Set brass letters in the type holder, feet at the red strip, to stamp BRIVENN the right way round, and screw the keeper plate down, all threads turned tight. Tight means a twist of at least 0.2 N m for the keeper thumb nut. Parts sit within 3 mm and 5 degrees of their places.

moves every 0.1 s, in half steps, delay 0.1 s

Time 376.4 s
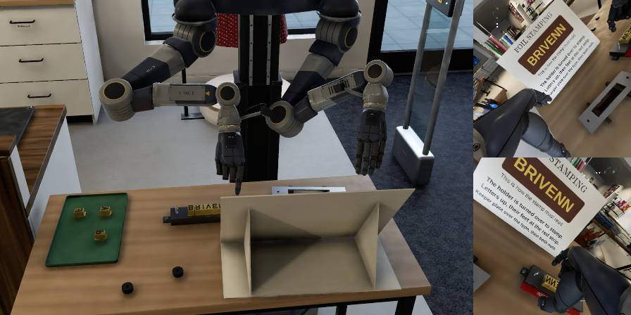C532 R500708543500600499504499400045t515506624i515588626m506544574r490540566l479539559e419659571 L588697554501600499527500596096t515512623i521394624m504394625r487393622l472396602e536687594

R538500510 L522492526502510500500e489376398
R548500513 L530492528502510500500e517386408
R578498523500502500500 L546488541502514500500e559366395
R608498533500504500500 L553484549502518500500e593362399
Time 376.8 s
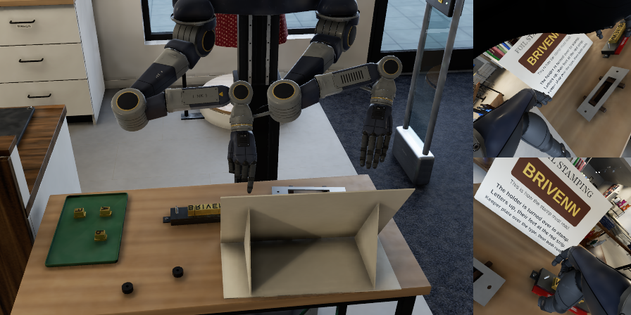C532 R508708545500600499503499400045t515506624i515588626m506544574r490540566l479539559e429662565 L592696559500600500532500595096t515512623i521394624m504394625r487393622l472396602e533660571

R620500536500506502500 L545486543500516500500e593404435
R620500536500506500500 L532490530500512498500e566442469
R618506537500504500500 L516494518e532464486
R606518535500504500500 L506496510502502500500e518480494
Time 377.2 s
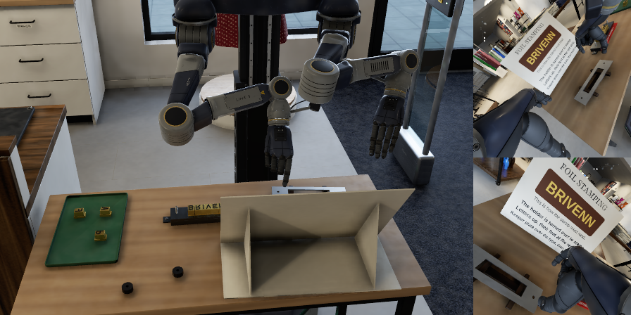C532 R533708551500600500499500400045t515506624i515588626m506544574r490540566l479539559e459669555 L601693568500600499543501590096t515512623i521394624m504394625r487393622l472396602e551638555

R580536527 L500498506502502500500e506490498
R552552517
R528552508
R510542506500500498500e502510508
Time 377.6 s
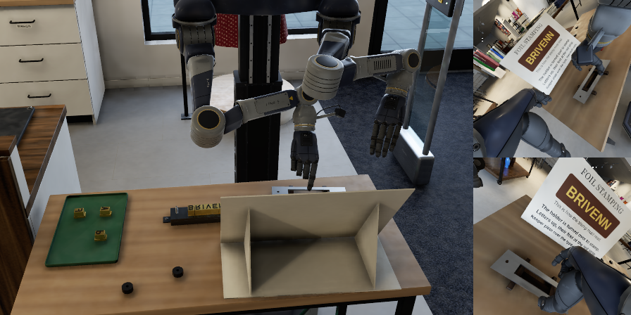C532 R551716557499600500497500400045t515506624i515588626m506544574r490540566l479539559e480672557 L602693569500600500544500590096t515512623i521394624m504394625r487393622l472396602e554635554

R500526504
R498512502
hold
hold
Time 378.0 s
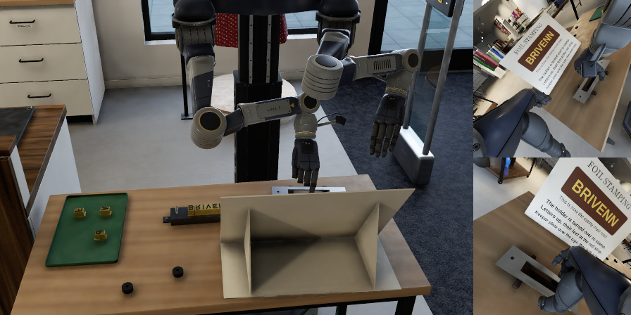C532 R553722558500600500497500400045t515506624i515588626m506544574r490540566l479539559e480674558 L602693569500600500544500590096t515512623i521394624m504394625r487393622l472396602e554635554

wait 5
R498500502
R496500502 L496498502
hold
hold
hold
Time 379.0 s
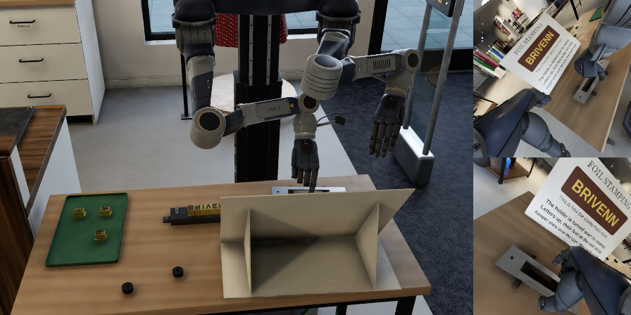C532 R552722557500600500497500400045t515506624i515588626m506544574r490540566l479539559e480674558 L602693569500600500544500590096t515512623i521394624m504394625r487393622l472396602e553635554

R500512500
R500526500
R500526500
R498520502
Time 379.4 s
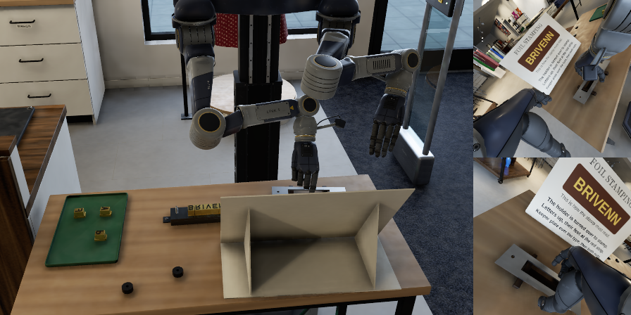C532 R552725557500600500497500400045t515506624i515588626m506544574r490540566l479539559e479675559 L602693569500600500544500590096t515512623i521394624m504394625r487393622l472396602e553635554

R498510502
R498502502
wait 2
Rt500506500i500496500
hold
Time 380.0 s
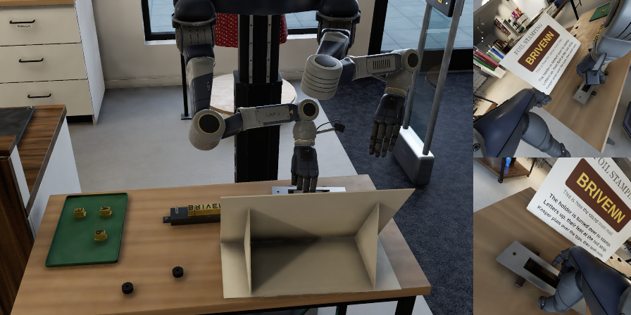C532 R552728557500600500497500400045t515506624i515588626m506544574r490540566l479539559e479676560 L602693569500600500544500590096t515512623i521394624m504394625r487393622l472396602e553635554

Ri500496500
Rt500504500i500496500
Rt500504500i500496500
Ri500495500
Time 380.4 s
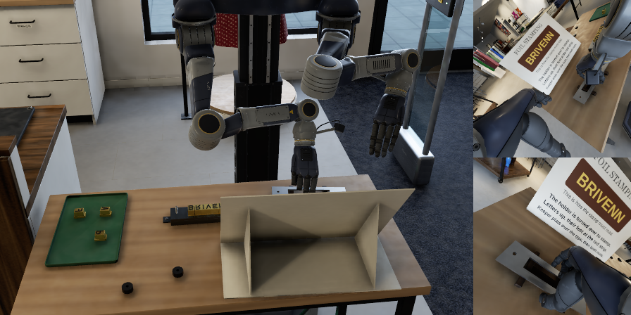C532 R552728557500600500497500400037t515512624i515583626m506544574r490540566l479539559e479676560 L602693569500600500544500590096t515512623i521394624m504394625r487393622l472396602e553635554

Rt500503500i500495500
Rt500504500i500495500
Rt500502500i500497500
Rt501506499i501493499m500500498r500500498l500500499
Rt501511499i501489498m500500497r500500497l501500497
Rm500500497
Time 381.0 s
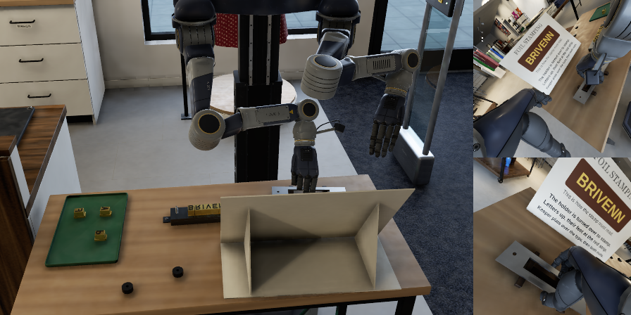C532 R552728557500600500497500400032t515515624i515578626m506544574r490540566l479539559e479676560 L602693569500600500544500590096t515512623i521394624m504394625r487393622l472396602e553635554

Rt501512499i501488499m500500497r500500497l501501497
Rm500500497r500500497l501500497
Rm500500497l500500498
Ri501488498m500500497r500500497l500500498
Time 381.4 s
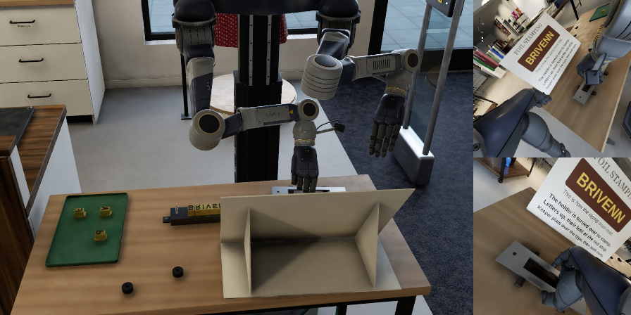C532 R552728557500600500497500400030t515516624i515578625m506544570r490540562l479540556e479676560 L602693569500600500544500590096t515512623i521394624m504394625r487393622l472396602e553635554

hold
R500494502m500500497r500501497l500501498
R500482502
R498462502m500500497l500501498e504484488
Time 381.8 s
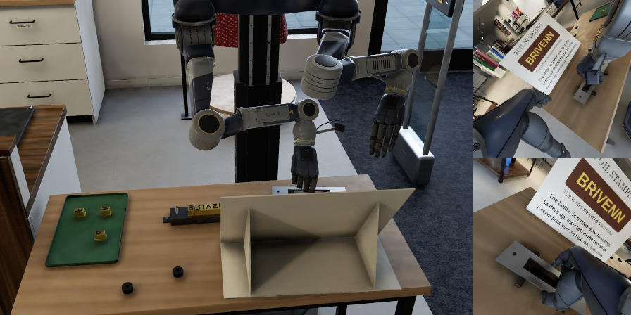C532 R552728557500600500497500400030t515515624i515578625m506544567r491540559l479540553e479676560 L602693569500600500544500590096t515512623i521394624m504394625r487393622l472396602e553635554

R496440500r499501498e504476484
R484428496e492476482
R460428490500498500500m500501499r499501499l500501499e468476480 L498500502
R434440481e436480483
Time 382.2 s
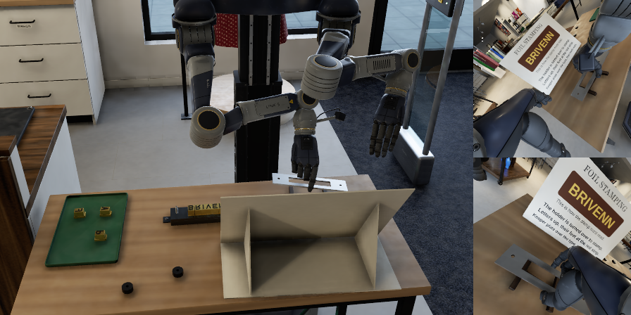C532 R552719557500600500497500400031t515515624i515577625m507544564r490541557l479541551e479672557 L602693569500600500544500590096t515512623i521394624m504394625r487393622l472396602e553635554

R410462475500496500500e404486491
R396480471500494500500t500513498r500502499e382488503
R390492471500494500500e370486516
R390496471500494500500e366478530
